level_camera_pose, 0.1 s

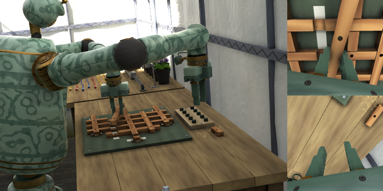R 153 360 1411, 0 100 0, 56 0 83, 37. L -155 463 1748, 1 100 1, 100 -1 -8, 21. Base. Camera 515, -2 23 97, 99 10 0
R538590603500600500556500583037 L461616687501600501600499492021 B500500500

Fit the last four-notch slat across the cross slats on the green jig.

L461616687501600501600499492000 B487461542
